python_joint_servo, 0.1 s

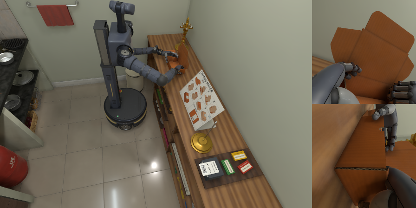R joints 77 32 -111 92 -5 -11 33, 605 -12 26, 72 14 -68, -7 99 13, 7, tips 12 43 123, 21 65 124, 4 66 125, -12 68 122, -28 70 109. L joints -8 14 0 107 82 -28 -3, 521 147 68, 41 -86 -30, -89 -31 -34, 96, tips 17 12 123, 21 -115 119, 4 -116 120, -13 -116 117, -29 -113 96. Torso joints 626. Base. Camera 189 -1263 1186, 9 59 -80, 100 -6 7
right.servo_j([1.351, 0.560, -1.933, 1.604, -0.088, -0.187, 0.580])
right.gripper.move(0.007)
right.move_thumb(0.012, 0.043, 0.123)
right.move_index(0.021, 0.065, 0.124)
right.move_middle(0.004, 0.066, 0.125)
right.move_ring(-0.012, 0.068, 0.122)
right.move_little(-0.028, 0.070, 0.109)
left.servo_j([-0.140, 0.244, 0.003, 1.876, 1.434, -0.494, -0.054])
left.gripper.move(0.096)
left.move_thumb(0.017, 0.012, 0.123)
left.move_index(0.021, -0.115, 0.119)
left.move_middle(0.004, -0.116, 0.120)
left.move_ring(-0.013, -0.116, 0.117)
left.move_little(-0.029, -0.113, 0.096)
torso.move(0.626)
base.move(0.000, 0.000, 0.000)

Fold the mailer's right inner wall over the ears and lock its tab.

right.servo_j([1.275, 0.579, -1.854, 1.613, -0.209, -0.191, 0.577])
right.gripper.move(0.000)
right.move_thumb(0.019, 0.070, 0.109)
right.move_index(0.020, 0.058, 0.122)
right.move_middle(0.004, 0.057, 0.122)
right.move_ring(-0.012, 0.064, 0.121)
right.move_little(-0.027, 0.068, 0.109)
left.servo_j([-0.133, 0.246, 0.002, 1.866, 1.431, -0.500, -0.041])
left.move_thumb(0.015, 0.011, 0.124)
left.move_middle(0.004, -0.116, 0.121)
left.move_ring(-0.016, -0.112, 0.119)
torso.move(0.625)
